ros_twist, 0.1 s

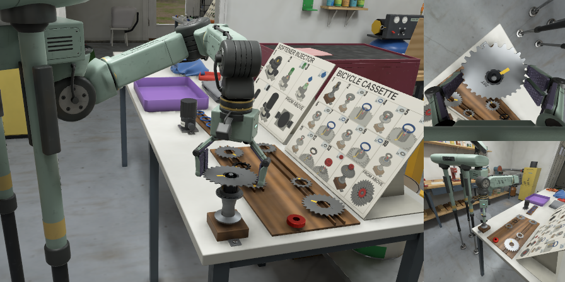R 367 -401 927, 0 0 -100, -42 91 0, 115. Base. Camera -237 -909 1322, 68 63 -37, 70 -72 5

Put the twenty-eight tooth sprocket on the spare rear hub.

twist: {linear: {x: -0.007, y: 0.004, z: -0.008}, angular: {x: 0.00, y: 0.00, z: 0.00}}
gripper: {position: 0.108}
cmd_vel: {linear: {x: 0.000, y: 0.000}, angular: {z: 0.00}}
